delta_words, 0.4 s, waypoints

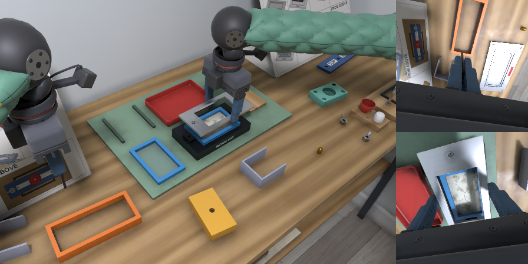R 92 581 680, 0 100 0, 63 0 -77, 83. L -200 469 384, 4 100 2, 53 -1 -85, 4. Base. Camera 667, 4 70 71, 100 -6 0

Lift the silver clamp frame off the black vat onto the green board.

R right 98 down 8 away 111 tipaway 0 close 13 L right 1 away 1 close 4 B500500500
